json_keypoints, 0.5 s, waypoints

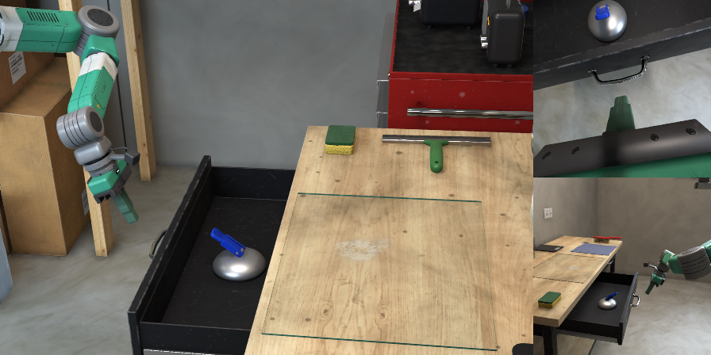R 386 -68 865, 38 0 -92, 0 -100 0, 0. Base. Camera 965 -1633 1820, -16 87 -47, 99 16 -4
{"arm": {"points": [340.3, -68.3, 976.1, 386.3, -58.2, 865.3, 386.2, -78.2, 865.2]}, "base": [0.0, 0.0, 0.000]}

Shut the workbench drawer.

{"arm": {"points": [381.4, -68.7, 908.5, 421.1, -58.8, 795.3, 421.0, -78.8, 795.3]}, "base": [0.3, 0.0, 0.000]}
